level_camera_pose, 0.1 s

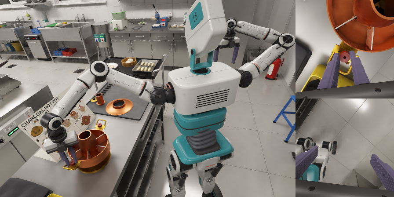R 480 530 1126, 0 100 0, 97 0 24, 128. L -427 705 528, -1 100 0, 92 1 40, 25. Base. Camera 859, -5 57 82, 100 8 0
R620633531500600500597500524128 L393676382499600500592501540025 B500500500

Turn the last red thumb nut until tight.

L393676382499600500600501497035
